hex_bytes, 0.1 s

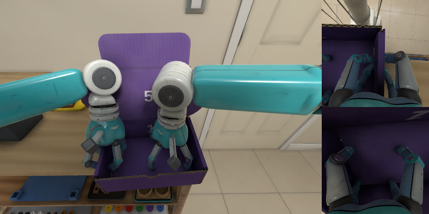R 22 336 205, -1 100 0, -71 -1 70, 108, tips 0 -61 123, 60 0 123, 0 60 123, -63 0 123. L -128 324 161, -3 91 -41, -63 -34 -70, 14, tips 0 18 119, 9 0 117, 0 -9 117, -17 0 119. Base. Head 0 40. Camera 350, 0 64 77, 100 0 0

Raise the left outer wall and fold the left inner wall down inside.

8008008008008008002498008008008008008008008008008108007FC7F27F681F800800800FFF8008008008008008008007F780C7F180080F800800800800800
